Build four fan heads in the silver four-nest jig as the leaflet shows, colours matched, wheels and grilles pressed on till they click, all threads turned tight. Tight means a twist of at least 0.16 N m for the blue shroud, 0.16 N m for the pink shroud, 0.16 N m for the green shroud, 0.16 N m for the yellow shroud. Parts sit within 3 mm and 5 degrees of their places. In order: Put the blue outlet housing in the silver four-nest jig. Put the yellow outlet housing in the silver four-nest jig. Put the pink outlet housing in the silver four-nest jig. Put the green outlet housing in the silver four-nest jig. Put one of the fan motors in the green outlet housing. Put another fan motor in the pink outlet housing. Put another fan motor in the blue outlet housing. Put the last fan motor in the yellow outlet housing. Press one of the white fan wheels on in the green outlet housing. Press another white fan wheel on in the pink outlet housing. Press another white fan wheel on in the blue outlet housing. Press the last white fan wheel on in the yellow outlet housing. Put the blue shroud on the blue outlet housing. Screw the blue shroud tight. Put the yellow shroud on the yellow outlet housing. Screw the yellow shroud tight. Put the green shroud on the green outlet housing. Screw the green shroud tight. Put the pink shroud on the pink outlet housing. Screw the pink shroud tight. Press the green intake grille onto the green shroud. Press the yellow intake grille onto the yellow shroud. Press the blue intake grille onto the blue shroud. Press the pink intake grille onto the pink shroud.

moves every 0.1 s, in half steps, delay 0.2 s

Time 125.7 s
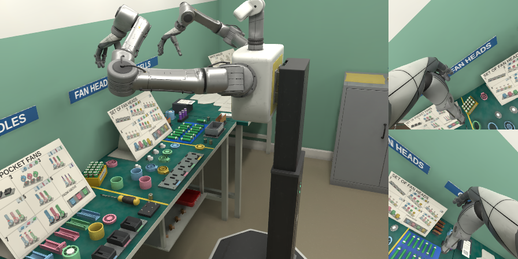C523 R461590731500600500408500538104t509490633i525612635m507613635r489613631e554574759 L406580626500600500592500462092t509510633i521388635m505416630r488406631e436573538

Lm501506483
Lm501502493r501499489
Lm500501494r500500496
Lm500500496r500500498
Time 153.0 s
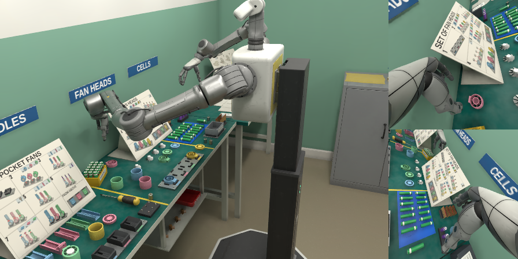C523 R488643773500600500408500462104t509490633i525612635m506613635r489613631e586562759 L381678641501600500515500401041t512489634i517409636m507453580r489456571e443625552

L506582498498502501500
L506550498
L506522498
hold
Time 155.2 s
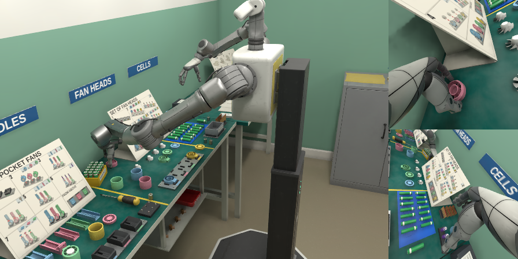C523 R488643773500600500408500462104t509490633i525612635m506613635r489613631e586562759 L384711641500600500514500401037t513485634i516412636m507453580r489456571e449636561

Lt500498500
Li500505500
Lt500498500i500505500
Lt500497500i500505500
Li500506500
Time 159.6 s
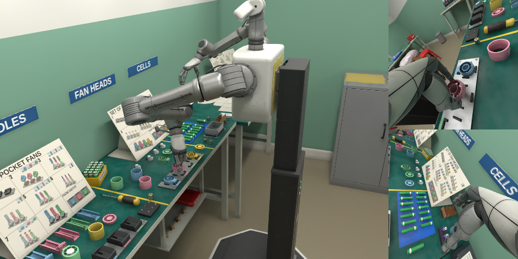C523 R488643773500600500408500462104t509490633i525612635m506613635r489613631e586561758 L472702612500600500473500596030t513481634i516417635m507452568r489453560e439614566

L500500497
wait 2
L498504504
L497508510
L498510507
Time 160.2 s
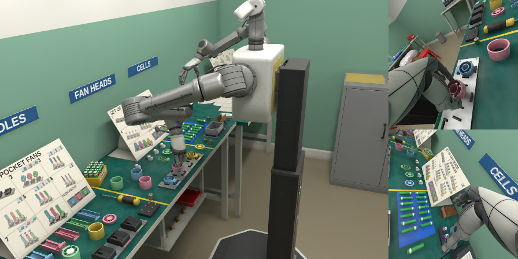C523 R488643773500600500408500462104t509490633i525612635m506613635r489613631e586561758 L471702612500600500473500596030t513481634i516417635m507452568r489453560e439614566

L500510500
L502512499
L502514499
L500512497
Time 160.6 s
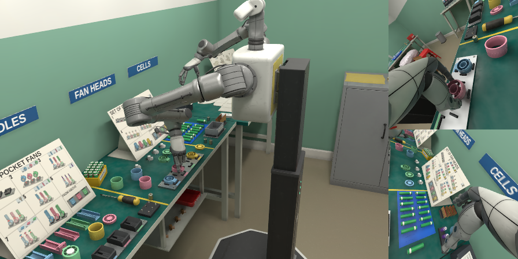C523 R488643773500600500408500462104t509490633i525612635m506613635r489613631e586561758 L471705613500600500473500596030t513481634i516417635m507452568r489453560e439616568

L500510497
L502510496
L502508496
L500504497
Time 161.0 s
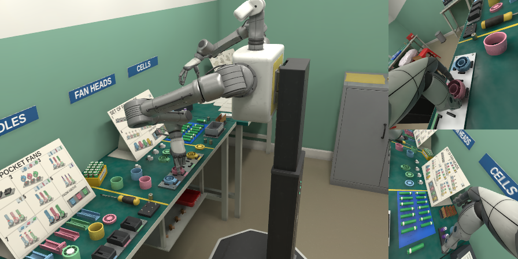C523 R488643773500600500408500462104t509490633i525612635m506613635r489613631e586561758 L471708613500600500473500596030t513481634i516417635m507452568r489453560e440617568

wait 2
Lt502491499i501509499
Lt500501500i500501500
Li500499500
hold
Lt500501500i500499500
Li500499500
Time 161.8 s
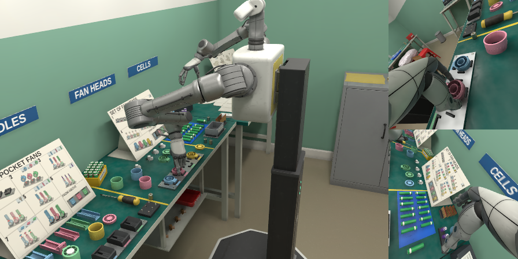C523 R488643773500600500408500462104t509490633i525612635m506613635r489613631e586561758 L471709613500600500473500596033t513483634i516416636m507452568r489453560e440618568

Lt499505500i500495500m500500501
Lt499508500i500492500m500501506r500502505
Lt499506500i500492500m500502508r500503507
Lt500502500i500494500m500501508r500503507
Lm500500506r500501505
Li500500499m500499505r500500504
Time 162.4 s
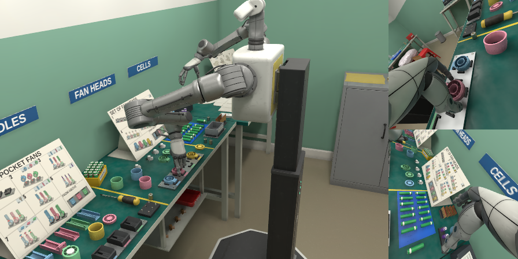C523 R488643773500600500408500462104t509490633i525612635m506613635r489613631e586561758 L471709613500600500473500596043t512490634i516408636m507453573r489455565e440618568

L502486499t500493500i500509500m500500501r500500501
L502464499t501486499i501515500m500500497r500499497
L496446505500480500500t501482498i501518499r500500497
L487438520500446500500t499506500i500495500m500500502r500500502e486462485
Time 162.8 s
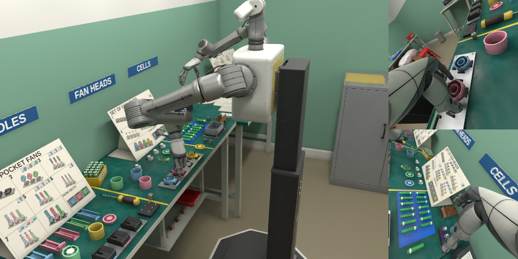C523 R488643773500600500408500462104t509490633i525612635m506613635r489613631e586561758 L471708613500600500473500596041t512488634i516408635m507453580r489456570e440618568

L478446540500424500500
L468462557500416500500
L461478568500412497500
L459488575502410499500
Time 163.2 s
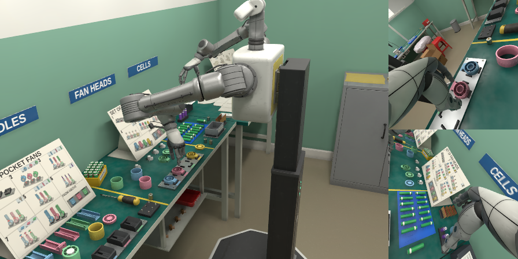C523 R489643773500600500408500462104t509490633i525612635m506613635r489613631e586561758 L468696618499600500442500582036t513485634i517412636m507453579r489456570e437611565

L461494573500412500500e504512502
L459500572502412499500e503508500
L459506572503412500500
L461514571501414502500
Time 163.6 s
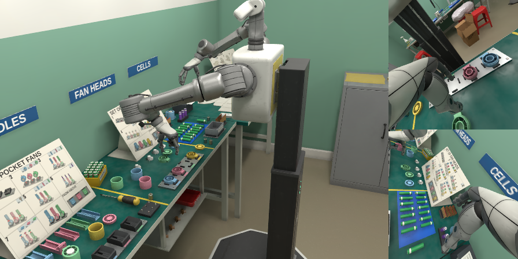C523 R488643773500600500408500462104t509490633i525612635m506613635r489613631e586561758 L460693634500600499404500529041t512489634i516409635m507453580r489456571e438612565

L467524558503424500500
L480532536504444502500
L491528517504468502500
L498514504
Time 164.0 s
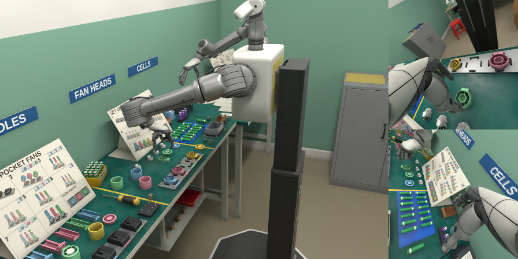C523 R488643773500600500408500462104t509490633i525612635m506613635r489613631e586561758 L451697650501600498407500463041t512489634i516409635m507453580r489456571e439617564

L500502500503496500500
hold
hold
hold
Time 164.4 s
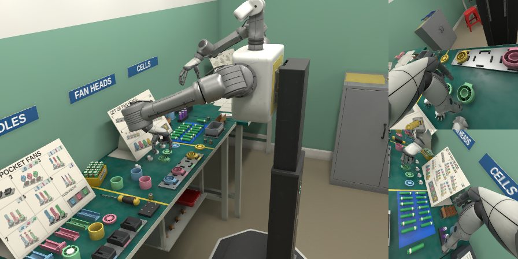C523 R488643773500600500408500462104t509490633i525612635m506613635r489613631e586561758 L450700652501600500411500454041t512489634i516409635m507453580r489456571e440618563

hold
L503498498
hold
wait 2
L504522492e504508505
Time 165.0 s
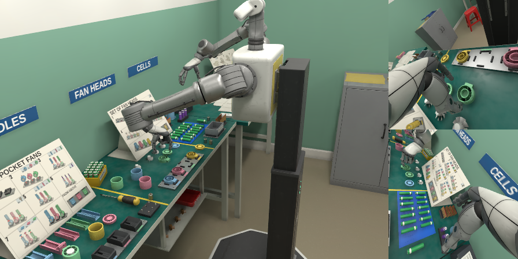C523 R488643773500600500408500462104t509490633i525612635m506613635r489613631e586561758 L450700652501600500411501454041t512489634i517409635m507453580r489456571e440619563

L508544484
L507550487
L502544493
L502526496
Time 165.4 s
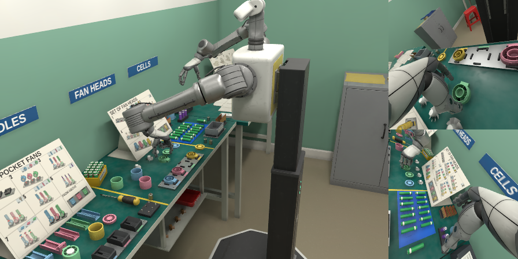C523 R488643773500600500408500462104t509490633i525612635m506613635r489613631e586561758 L451706650501600500411501454041t512489634i517409635m507453580r489456571e441621563

hold
hold
hold
hold
hold
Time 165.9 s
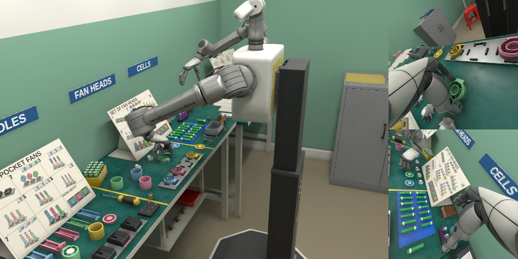C523 R488643773500600500408500462104t509490633i525612635m506613635r489613631e586561758 L451711650501600500411501454041t512489634i517409635m507453580r489456571e442625563

Lt501496500i500503500
Lt501495500i500505500
Li500505500
Li499505500
Li500505500
Lt500499500i500505500
Lt499502500i500501500
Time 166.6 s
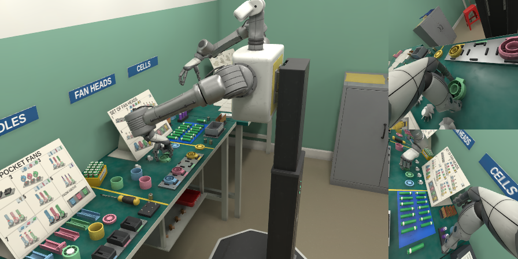C523 R488643773500600500408500462104t509490633i525612635m506613635r489613631e586561758 L451711650501600500411501454034t513484634i516415635m507453580r489456571e442624563

Lt500495499i501506499m500500499r500500499
Lt500487498i501512498m500500496r500500497
Lt501483498i502517497
L502486496t501485498m500500497r500500497
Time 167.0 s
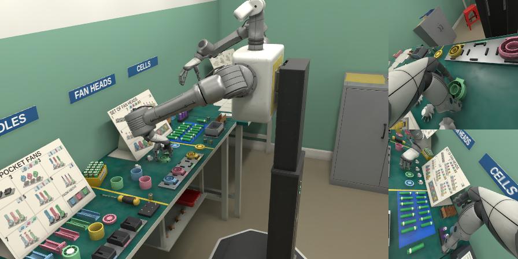C523 R488643773500600500408500462104t509490633i525612635m506613635r489613631e586561758 L451711650501600500411501454033t513485634i516418635m507453580r489456571e442624563

L502464496t501483498i502518497m500500497r500500497
L514442489t501482498m500500497r500500497
L537428476500498500500t501482497m500500497r500499497e482454466
L562438462t501482497m500500497r500499497
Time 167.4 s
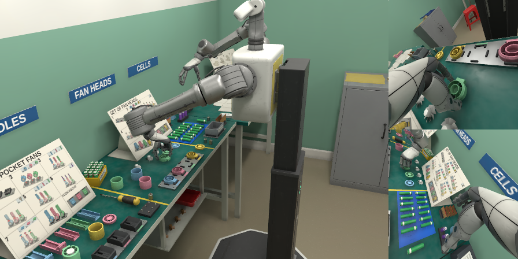C523 R488643773500600500408500462104t509490633i525612635m506613635r489613631e586561758 L451708650500600500411500454031t513484634i517420635m507453575r489456567e441623562

L581462451t501482497m500500497r500499497
L591488445t501483497m500500497r500499497
L593506444t501483497m500499497
L577522453t501483497r500499498
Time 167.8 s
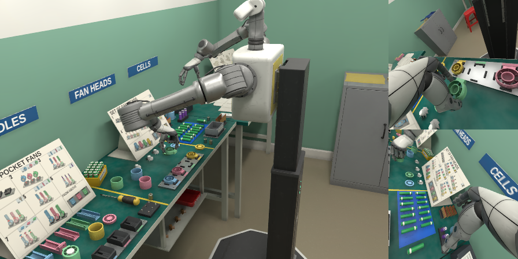C523 R489643773500600500408500462104t509490633i525612635m506613635r489613631e586561758 L463695643500600500412500453031t513483634i517420635m507453571r489455563e439615552

L550538469t501483497m500499498r500499499e510524487
L525534483t501483497
L512516493t501483497
L503502498t501483497
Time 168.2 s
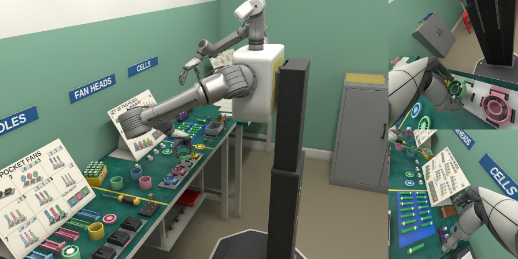C523 R489643773500600500408500462104t509490633i525612635m506613635r489613631e586561758 L479700633500600500412500453031t513483634i517420635m507452568r489454560e441618544

Lt501483497
Lt501483497
L499502498500498500500t501483497
L494506502t501483497
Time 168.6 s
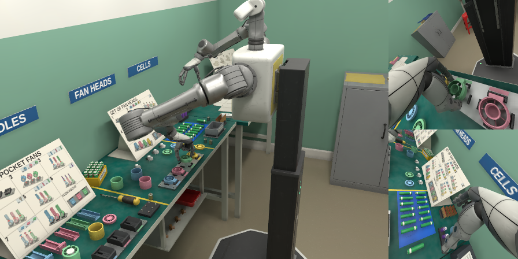C523 R488643773500600500408500462104t509490633i525612635m506613635r489613631e586561758 L481702633500600500412500453031t513483634i517420635m507452567r489453560e441620544

L492510503500498500500t501483498
L498512501t501483498
L502512499t501483498
L503512498t501482497
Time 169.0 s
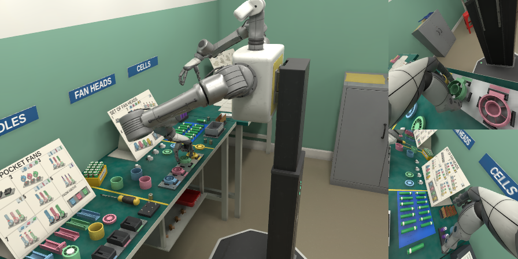C523 R488643773500600500408500462104t509490633i525612635m506613635r489613631e586561758 L479704633501600500412500452031t513483634i517420635m507452567r489453560e441621544

L502512496t501482497
L500512497t501482497
L500510497t501482497
L502508499t501482497
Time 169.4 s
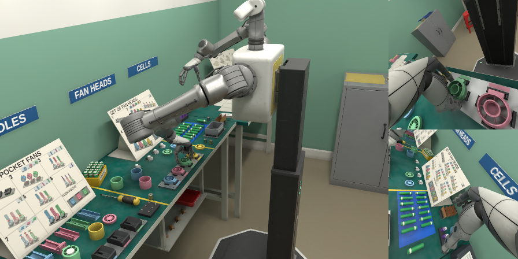C523 R488643773500600500408500462104t509490633i525612635m506613635r489613631e586561758 L479707633501600500412500452031t513483634i517420635m507452567r489453560e442622545

L500506497t501483497
Lt501483498
L500500497t501483498
Lt501483497
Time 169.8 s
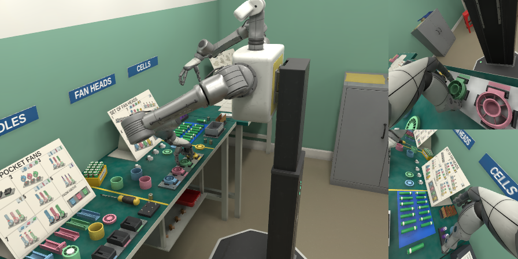C523 R488643773500600500408500462104t509490633i525612635m506613635r489613631e586561758 L479709633501600500412500452031t513483634i517420636m507452567r489453560e443624545

Lt501483497
Lt501491499i501509498
Lt500500501i500501500
Lt500501500i500499500
hold
Lt500501500i500499500
Lt500501500i500499500
Lt499504500i500495500m500500501
Lt499505500i500490500m500501506r500502505
Li500489500m500502508r500503507
Lt500501500i500492500m500502508r500502508
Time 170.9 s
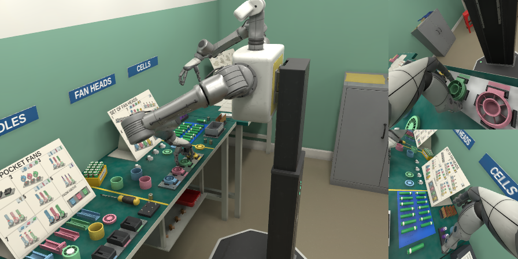C523 R488643773500600500408500462104t509490633i525612635m506613635r489613631e586561758 L479709633501600500412500452040t512489634i517413635m507452569r489454561e443624545

Lt500499500i499496500m500500506r500501506
Lt500495500i500504500m500499504r500500504
Lt500489500i500513500m500499500r500500499
Lt501483499i501519499m500500497r500500497
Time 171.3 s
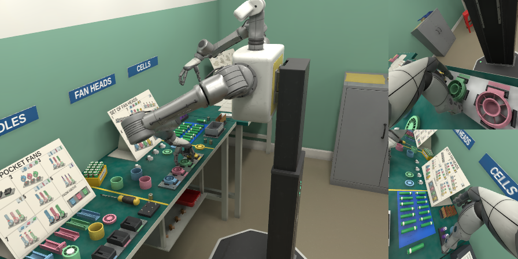C523 R488643773500600500408500462104t509490633i525612635m506613635r489613631e586561758 L479709633500600500412500452043t512489634i516406636m507453578r489457570e443624545

Lt501485498i501516498
Lt501490499i501508499m500500497r500500497
L503488498t499500500i500498500m500500497r500500497
L503468498t500501500r500499498
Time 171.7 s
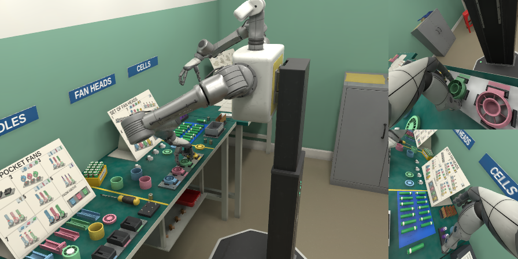C523 R488643773500600500408500462104t509490633i525612635m506613635r489613631e586561758 L479709633500600500412500452030t513482634i517417635m507453575r489457567e443624545

L506448508m500500501r500499501
L512434529m500500503r500500503
L518430547t500502500i500499500m500500507r500501506
L524432557t499505500i499495500
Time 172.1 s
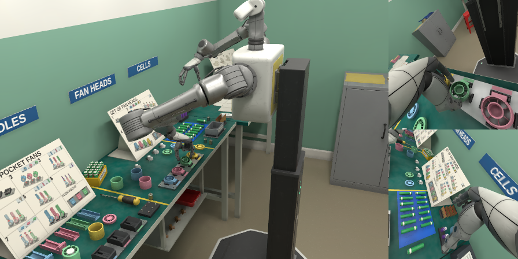C523 R488643773500600500408500462104t509490633i525612635m506613635r489613631e586561758 L480701635500600500412500452032t513483634i517415635m507453574r489456566e441620545

L523442556t499506500i500494500
L519458541
L513476523i500498500
L506490508
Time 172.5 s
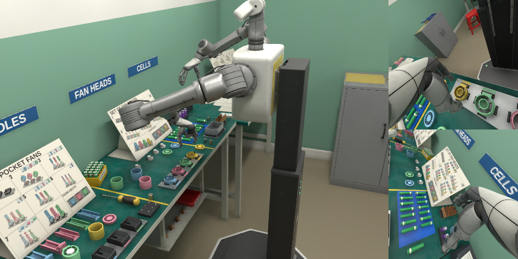C523 R488643773500600500408500462104t509490633i525612635m506613635r489613631e586561758 L485686648500600499412500452040t512488634i516410635m507453580r489457571e438615557

Le498494507
hold
hold
Lt500501500i500499500
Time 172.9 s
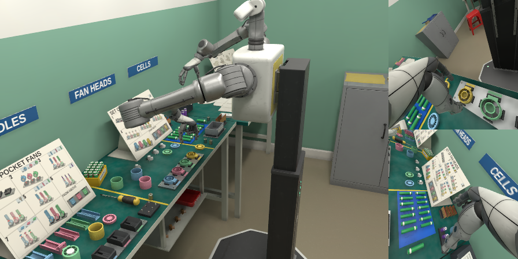C523 R488643773500600500408500462104t509490633i525612635m506613635r489613631e586561758 L486685649501600500412500452042t512489634i516409635m507453580r489457571e438614559

L500498497t499505501i502493501m499499512
Lt498512501i505486501m498488534
Lt498514500i507486500m499458549
Lt498514498i507487498m501444539
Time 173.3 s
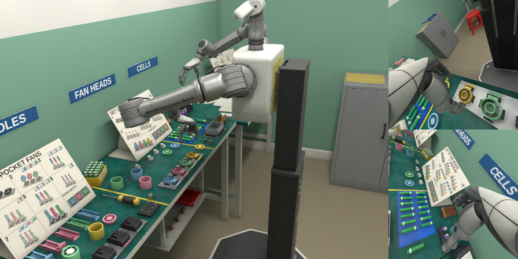C523 R488643773500600500408500462104t509490633i525612635m506613635r489613631e586561758 L486685649501600500412500452053t511495635i518401636m506452597r489457571e438613559

Lt499510498m502455517
Li502495499m502477502
Lm500487500
Lm500492500
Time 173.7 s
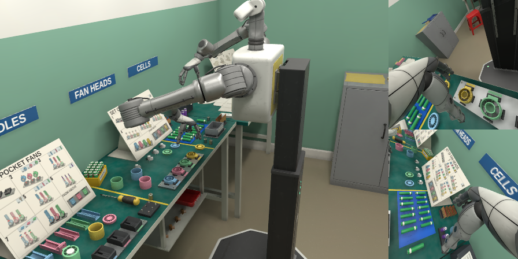C523 R488643773500600500408500462104t509490633i525612635m506613635r489613631e586561758 L486685649501600500412500452101t509510633i525389635m507397635r489457571e438613559

hold
L506500508501494502500t501494501i500506501m500507500
L514504527501482502500t501491501i500510501m500511500
L521508550500466500500t502489500i500511500m500512500
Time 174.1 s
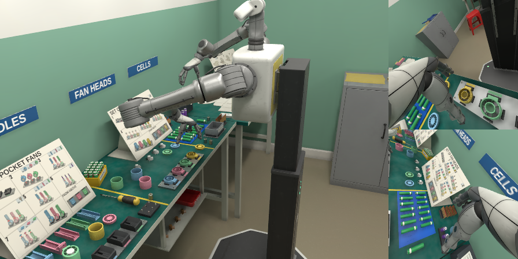C523 R488643773500600500408500462104t509490633i525612635m506613635r489613631e586561758 L486685650500600500413500451104t509510633i525388635m507388635r489457571e438613559

L529510571500450500500t502490500i500510500m500511500
L536512583500438500500t502490500i500510500m500510500
L540510591503434500500t502490500i500510500m500511500
L541510592504432502500t502489500i500511500m500511500
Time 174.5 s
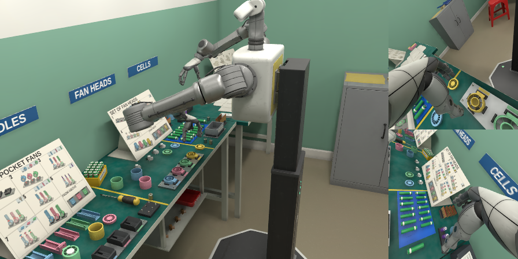C523 R488643773500600500408500462104t509490633i525612635m506613635r489613631e586561758 L491688665501600498435499424074t511495634i525404636m507405635r489457571e443625567

L538510592502432503500t502489500i500510500m500511500
L538512592502432503500t502489500i500511500m500511500
L538516589504434502500t502491500i500511500m500510500
L532522574504444502500t501491500i500511500m500510500
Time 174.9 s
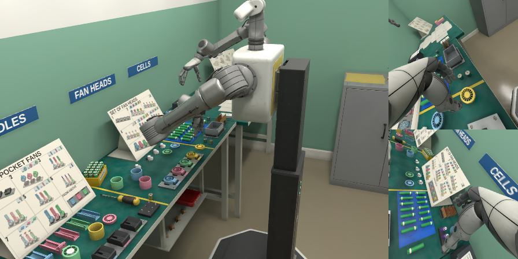C523 R488643773500600500408500462104t509490633i525612635m506613635r489613631e586561758 L498690683501600498474498403050t513483634i525416636m507417635r489457571e454641577

L522530549502460503500t501491500i500505500m500505500
L514526525502476503500t501493500i500505500m500505500
L505514506t500499499i500504499
Lt500502500i500502500m500501500
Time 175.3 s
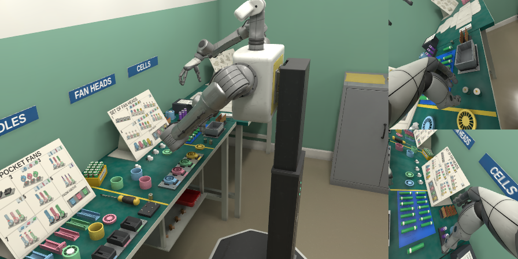C523 R489643773500600500408500462104t509490633i525612635m506613635r489613631e586561758 L504696697501600499511499401028t515472634i525427636m507428635r489457571e472655590

Lt500499501i500501500m500501500
L502498499t500497500i500501500m500502499
L504502499t500500501i500501500m500501500
L510514503t500499500m500499500
